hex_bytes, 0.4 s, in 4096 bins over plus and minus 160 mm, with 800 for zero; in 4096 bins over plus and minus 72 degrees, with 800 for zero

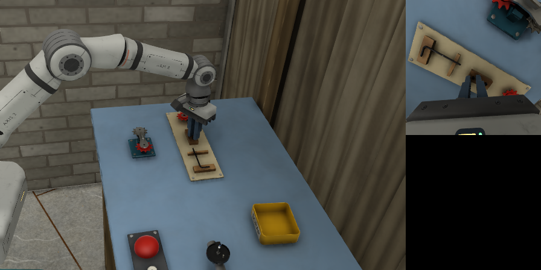R 65 870 1116, 1 100 0, -78 0 63, 12. Camera 910, 7 61 79, 99 -11 0

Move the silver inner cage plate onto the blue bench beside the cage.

9CB9956B190591063CD1A
